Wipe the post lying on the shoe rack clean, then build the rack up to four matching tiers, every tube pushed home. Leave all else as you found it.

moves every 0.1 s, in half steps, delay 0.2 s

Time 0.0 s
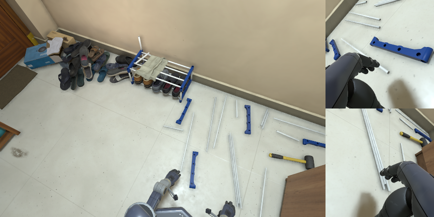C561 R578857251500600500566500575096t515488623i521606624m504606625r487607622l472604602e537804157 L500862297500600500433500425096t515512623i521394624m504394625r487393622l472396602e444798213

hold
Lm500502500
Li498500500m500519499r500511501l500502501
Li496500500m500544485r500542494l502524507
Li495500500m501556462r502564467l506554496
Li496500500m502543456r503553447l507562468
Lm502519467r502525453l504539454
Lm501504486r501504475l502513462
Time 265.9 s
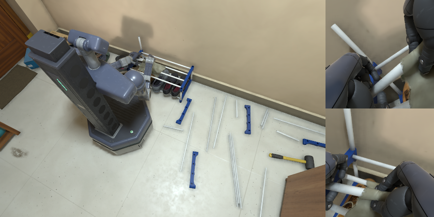C561 R441834556455587522543499590001t515533625i521550626m504548625r488548621l472549609e447799443 L421836566517592535463539415012t517472606i518434608m506456574r490459566l478461559e333798488

Lm500502500
hold
hold
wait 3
Lm500501500
hold
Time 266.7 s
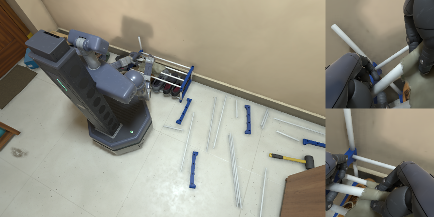C561 R441834556455587522543499590001t515533625i521550626m504548625r488548621l472549609e447799443 L421836566517592535463539415011t517472607i518435608m506457574r490459566l478461559e333798488

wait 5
Lt500494497
hold
hold
hold
hold
Lm500501500
Lm500500501
Lm500500501
Lm500501500
Lm500501500
hold
hold
hold
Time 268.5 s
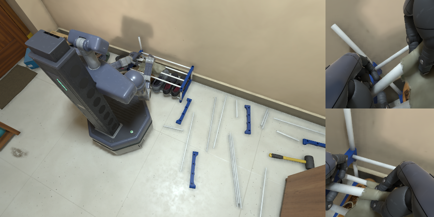C561 R441834556455587522543499590001t515533625i521550626m504548625r488548621l472549609e447799443 L421836566517592535463539415011t517472606i518435608m506457574r490459566l478461559e333798488

Lm500501499
hold
hold
hold
Lm500501500
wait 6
Lm500501501
hold
hold
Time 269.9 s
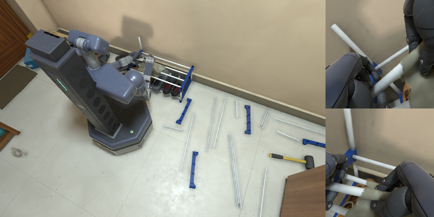C561 R441834556455587522543499590001t515533625i521550626m504548625r488548621l472549609e447799443 L421836566517592535463539415011t517472606i518435608m506456574r490459566l478461559e333798488

hold
hold
Lm500501500
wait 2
L499494496
L496490491e494498499
L494490489e492498496
L496492491e494500495
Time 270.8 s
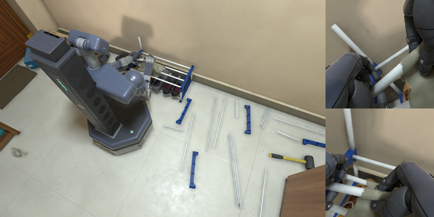C561 R441834556455587522543499590001t515533625i521550626m504548625r488548621l472549609e447799443 L421836565517592535463539415011t517472606i518435608m506456574r490459566l478461559e333798488

hold
Lt500495496
Rt501508498 L499498498
Lt500498499i501505500
Lt500499500m500501500
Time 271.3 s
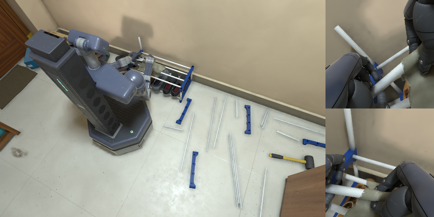C561 R441834556455587522543499590001t515533625i521549625m504548625r488548621l472549609e447799443 L421835563517592535463539416011t517472606i518435608m506456574r490459566l478461559e332798487

Lt499500500i501505500m500500501
Lt500499500i500505500m500499500
Lt500499499i500505500m500499500
Li500505500m500500499
Li501505500m500501500
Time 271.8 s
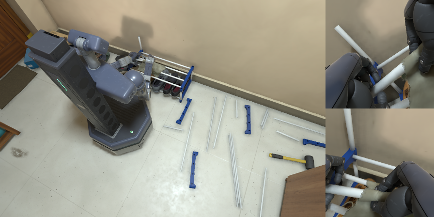C561 R441834556455587522543499590002t515532625i521549625m504548625r488548621l472549609e447799443 L420835563517592534463539415009t517472607i519440608m506456575r490459566l478461559e331798487

Li501505500
Lt500497499i500502499
Lt501490496i501506495m500500498r500500498l501500499
Rt501509498 Lt502482492i503512490m500500497r500500497l501500497
Lt502479488i504516488m500500497
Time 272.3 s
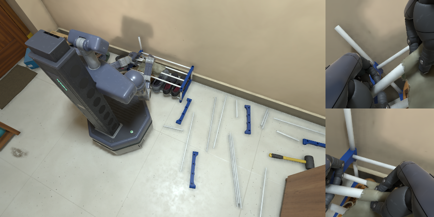C561 R441834556455587522543499590002t515532625i521549625m504548625r488548621l472549609e447799443 L420835563517592534463539415006t518472607i519447608m506456574r490459566l478461559e331798487

Lm500500497r500500497
Lt501479487i503517490m500500497r500500497l501500498
Lt501479486m500500497l501499498
Li503516491m500500497r500500497l500499498
Lm500500498l500500498
